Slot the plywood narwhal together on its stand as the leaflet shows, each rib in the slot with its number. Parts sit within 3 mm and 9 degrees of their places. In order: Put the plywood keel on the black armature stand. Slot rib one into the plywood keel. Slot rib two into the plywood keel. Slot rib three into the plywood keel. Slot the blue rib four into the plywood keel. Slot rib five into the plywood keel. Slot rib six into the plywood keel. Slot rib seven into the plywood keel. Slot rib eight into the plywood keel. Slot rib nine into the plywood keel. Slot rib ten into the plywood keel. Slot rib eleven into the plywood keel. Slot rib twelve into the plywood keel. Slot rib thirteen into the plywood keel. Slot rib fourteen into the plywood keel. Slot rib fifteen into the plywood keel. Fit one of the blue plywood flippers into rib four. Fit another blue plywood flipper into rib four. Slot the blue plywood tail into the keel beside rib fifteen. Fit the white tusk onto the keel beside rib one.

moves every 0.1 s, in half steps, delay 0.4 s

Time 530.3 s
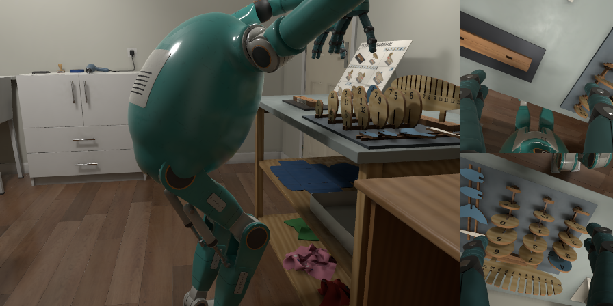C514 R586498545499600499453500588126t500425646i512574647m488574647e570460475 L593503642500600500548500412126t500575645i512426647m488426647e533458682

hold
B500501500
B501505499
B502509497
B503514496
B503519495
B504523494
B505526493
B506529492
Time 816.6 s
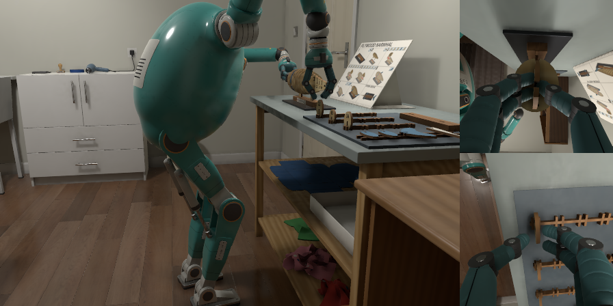C514 R571535578506600501599494514016t500482646i512516646m488515646e532419545 L574529725513546412599499514000t500509645i512492646m488491646e492502774

R500502500t500505500i500496500m500496500e502506493
Rt500505500i500495500m500496500
Rt500501500i500494500m500495500
Rt500506497i500495498m500496498
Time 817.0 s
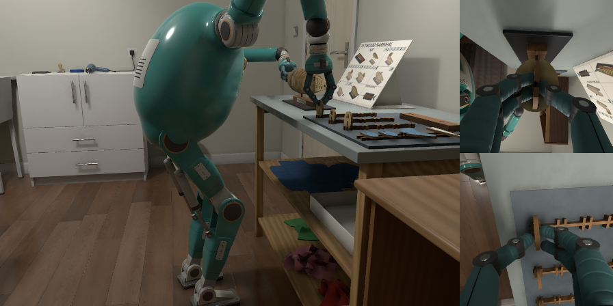C514 R572539578507600501599493513007t500488646i512512646m488512646e536423542 L574529725513546412599499514000t500509645i512492646m488491646e492502774

R500496500t500514492i500489494m500490495
R500480500500498500500t500522487i500485491m500485492e481488504
R500460500500492500500t500522488i500484492e463486497
R500444503500478500500m500485493e450500472
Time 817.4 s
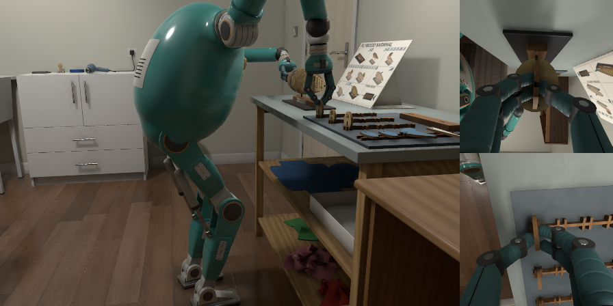C514 R572539578507600501599493513003t500489646i512509648m488510647e536423542 L574529725513546412599499514000t500509645i512492646m488491646e492502774

R500436507500468500500t500520489e449520453
R501438512500462500500m500484493e459532448
R505444516499462498500e479540451
R506452525499462498500e505548456
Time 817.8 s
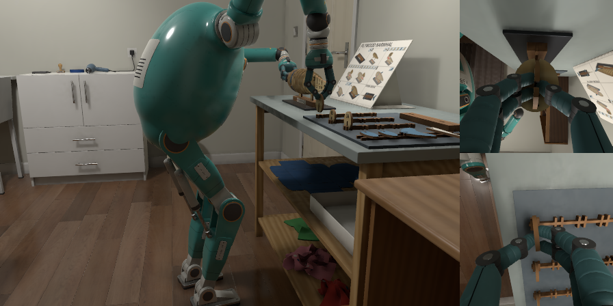C514 R572533578507600502598493518000t500492645i512508646m488509646e532421541 L574529725513546412599499514000t500509645i512492646m488491646e492502774

R507462537498462501500e529546469
R508472549498462501500e551542482
R511480556500462500500e569550489
R511486559500462500500e586570489
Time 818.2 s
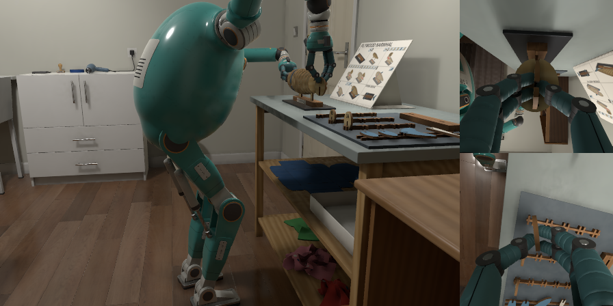C514 R572519582507600504588492548000t500492645i512508646m488509646e524430529 L574529725513546412599499514000t500509645i512492646m488491646e492502774

R510488557500464500500e608610488
R511490552500470500500e618640498
R511490546502474499500e606632519
R509492546500474500500
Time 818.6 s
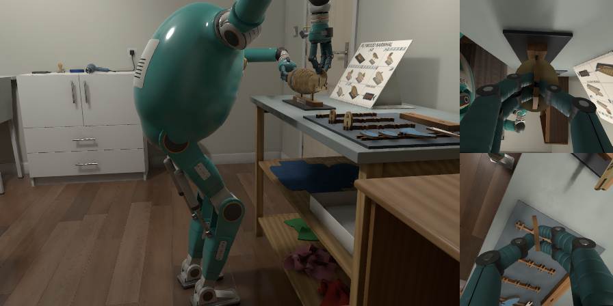C514 R574514592505600505573493568000t500492645i512508646m488509646e533437526 L574529725513546412599499514000t500509645i512492646m488491646e492502774

R509488553500468500500
R510488562499462498500
R511488566499462498500e567528572
R511488566500462500500e551498567
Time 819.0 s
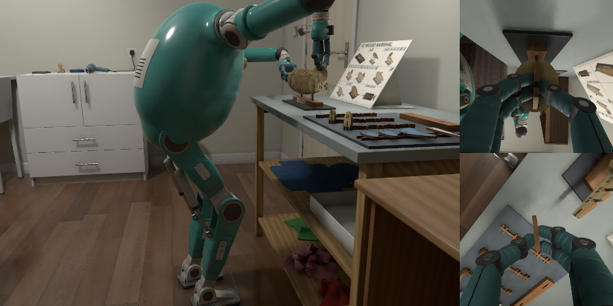C514 R577512604504600506553492584000t500492645i512508646m488509646e561468529 L574529725513546412599499514000t500509645i512492646m488491646e492502774

R510486565500462500500e541484559
R510486562500462500500e534478557
R512486563502462499500e530476558
R512488563502462499500e528484559
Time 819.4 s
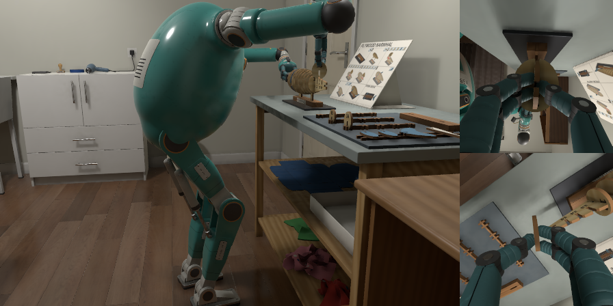C514 R579509618503600507527493596000t500492645i512508646m488509646e576476544 L574529725513546412599499514000t500509645i512492646m488491646e492502774

R512494563502466499500e525484561
R511500559500472500500e522492553
R509506546500484500500e516500543
R507510530
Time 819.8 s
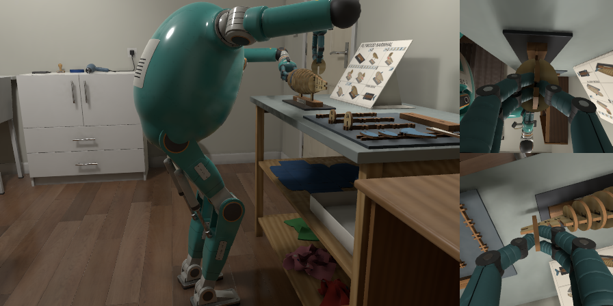C514 R582506632501600507498493600000t500492645i512508646m488509646e583471557 L574529725513546412599499514000t500509645i512492646m488491646e492502774

R503508515
hold
hold
hold
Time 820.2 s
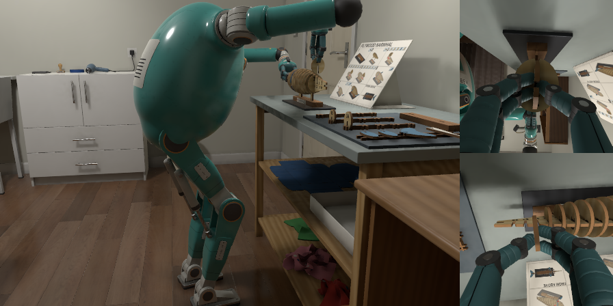C514 R584507642500600507485493599000t500492645i512508646m488509646e587471567 L574529725513546412599499514000t500509645i512492646m488491646e492502774

R502504499500506497500
R503510498500510497500
R503514498
R502520499
R500530500
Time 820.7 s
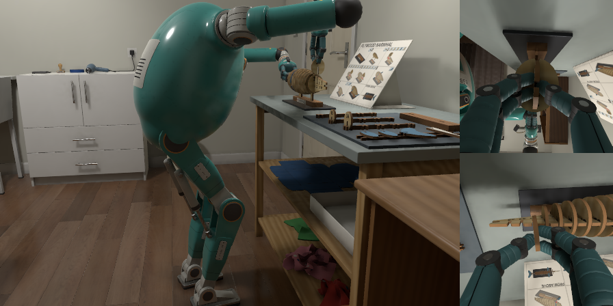C514 R584508643500600507485493599000t500492645i512508646m488509646e587471567 L574529725513546412599499514000t500509645i512492646m488491646e492502774

R500538500
R502542499
R500540497 Lt500481490i500516492
R500534497
